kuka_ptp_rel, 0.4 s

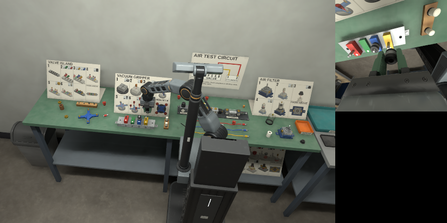R joints -59 35 86 0 59 61, 328 440 151, 0 0 -100, -4 -100 0, 27. Torso joints 532. Base. Camera -927 255 1323, 73 3 -68, 9 -99 5

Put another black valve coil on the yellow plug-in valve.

PTP_REL {A1 -1.13, A2 0.96, A3 -1.35, A4 -0.30, A5 0.00, A6 -0.35}
GRIP(18.1)
